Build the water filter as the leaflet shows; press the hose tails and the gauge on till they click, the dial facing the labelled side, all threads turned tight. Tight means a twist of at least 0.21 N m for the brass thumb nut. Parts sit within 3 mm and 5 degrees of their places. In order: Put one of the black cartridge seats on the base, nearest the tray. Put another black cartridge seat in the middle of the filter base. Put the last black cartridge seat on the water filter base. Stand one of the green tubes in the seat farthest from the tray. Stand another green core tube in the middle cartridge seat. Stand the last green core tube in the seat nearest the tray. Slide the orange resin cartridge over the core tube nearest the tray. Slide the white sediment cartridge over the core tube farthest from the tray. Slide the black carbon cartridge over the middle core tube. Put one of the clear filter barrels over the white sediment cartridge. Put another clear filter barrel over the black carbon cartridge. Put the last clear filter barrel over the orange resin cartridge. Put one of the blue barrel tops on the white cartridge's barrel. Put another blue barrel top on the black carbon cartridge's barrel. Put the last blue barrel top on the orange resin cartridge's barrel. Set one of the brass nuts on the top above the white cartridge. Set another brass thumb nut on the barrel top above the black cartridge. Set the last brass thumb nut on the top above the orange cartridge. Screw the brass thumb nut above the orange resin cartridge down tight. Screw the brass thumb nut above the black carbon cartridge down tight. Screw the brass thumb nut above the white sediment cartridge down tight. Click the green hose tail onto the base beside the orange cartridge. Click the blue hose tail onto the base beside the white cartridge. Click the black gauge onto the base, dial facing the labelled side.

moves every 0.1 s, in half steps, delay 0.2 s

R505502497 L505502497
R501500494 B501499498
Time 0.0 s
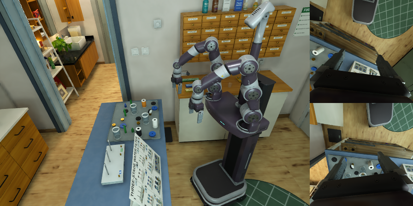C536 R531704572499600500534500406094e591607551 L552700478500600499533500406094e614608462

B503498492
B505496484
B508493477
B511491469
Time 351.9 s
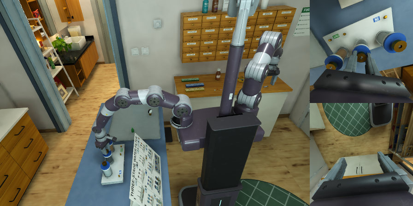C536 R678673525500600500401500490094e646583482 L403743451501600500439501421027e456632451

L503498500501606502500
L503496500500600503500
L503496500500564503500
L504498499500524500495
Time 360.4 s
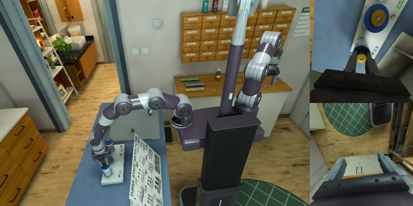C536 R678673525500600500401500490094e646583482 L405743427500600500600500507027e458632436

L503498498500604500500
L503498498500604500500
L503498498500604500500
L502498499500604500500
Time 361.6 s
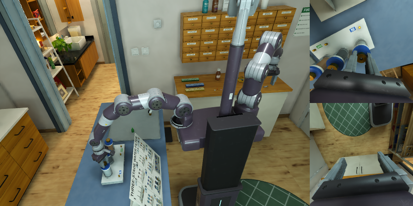C536 R678673525500600500401500490094e646583482 L405743427501600500434501425027e458632436

L503498500500604500500
L504498502501604502500
L504498502501604502500
L504498502501604502500
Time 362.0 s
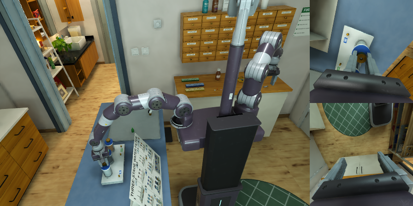C536 R678673525500600500401500490094e646583482 L405743427501600500400501493027e458632436

L504498502501604502500
L504498502500604500500
L504498502500598500500
L506498501501560502500
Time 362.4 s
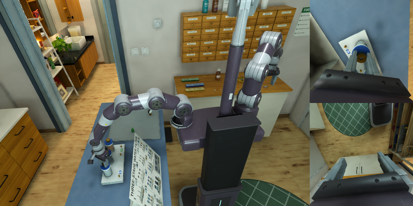C536 R678673525500600500401500490094e646583482 L404743427501600500425501566027e458632436

L506498501501522502500
hold
hold
hold
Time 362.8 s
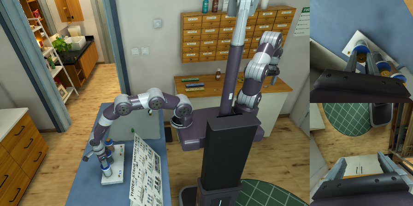C536 R678673525500600500401500490094e646583482 L404743427501600500445500584027e458632436

hold
hold
L505496504
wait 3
L504496502500500500510
L504496502500500500508
hold
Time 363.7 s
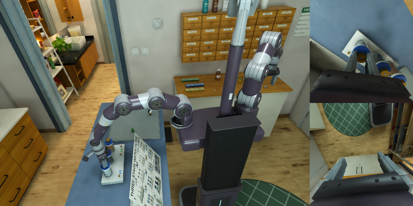C536 R678673525500600500401500490094e646583482 L404743427501600500445500584027e458632436

hold
L507500500501492502500
L507500500501456502500
L506500501500416500500
